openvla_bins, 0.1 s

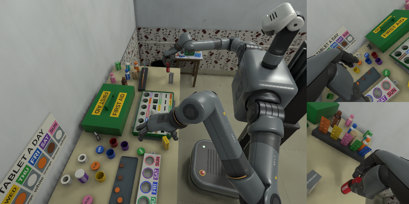R 110 -282 1260, 2 69 73, -97 -17 18, 11, tips 17 34 124, 25 62 125, 6 62 125, -13 40 62. L 22 118 624, 2 69 73, 97 17 -18, 96, tips 17 13 122, 29 -106 123, 6 -107 125, -18 -107 121. Base. Camera 833, -2 -69 -73

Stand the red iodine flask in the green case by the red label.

121 137 116 128 127 127 0 128 128 128 128 128 128 128 128 128 128 128 128 128 128 128 128 128 128 255 128 128 128 128 128 128 128 128 128 128 128 128 128 128 128
